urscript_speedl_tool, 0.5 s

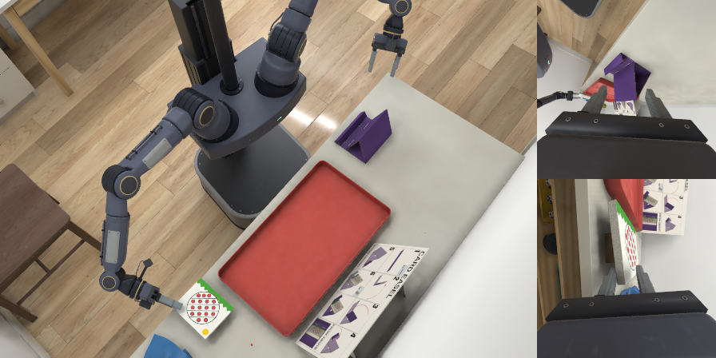R -402 1641 306, 89 28 -35, 26 -96 -10, 34. L 294 1538 1099, -25 70 -67, 97 17 -18, 69. Base. Camera 1694, -6 91 41, 100 7 0

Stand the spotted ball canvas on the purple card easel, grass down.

speedl(in_tool([-0.001, 0.013, -0.007, -0.10, 0.00, 0.00]), a=5) # right
rq_move(185) # right
speedl(in_tool([0.000, -0.001, 0.000, 0.00, 0.00, 0.00]), a=5) # left
rq_move(94) # left
set_base([0.000, 0.000, 0.000])
